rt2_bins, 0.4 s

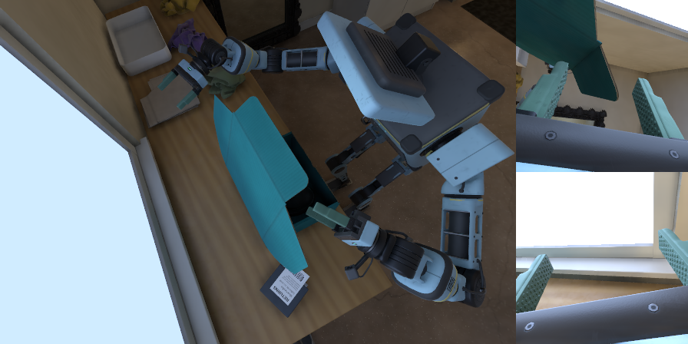R 738 -383 1122, 94 26 -21, 27 -96 0, 109. L 541 199 1192, 56 -81 17, -3 19 98, 67. Base. Camera 679 298 1755, -11 -40 -91, -89 44 -9

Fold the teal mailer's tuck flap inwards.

0 128 128 128 128 128 128 3 136 117 131 134 119 130 99 128 128 128
